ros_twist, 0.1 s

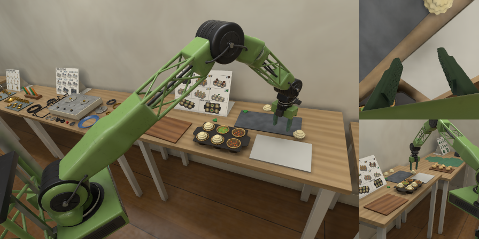R 1037 -81 85, 0 0 -100, 6 -100 0, 63. Base. Camera 264 -588 822, 32 75 -58, 85 -50 -18

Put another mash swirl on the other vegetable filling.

twist: {linear: {x: 0.199, y: -0.125, z: 0.001}, angular: {x: 0.02, y: 0.07, z: -0.08}}
gripper: {position: 0.063}
cmd_vel: {linear: {x: 0.000, y: 0.000}, angular: {z: 0.00}}
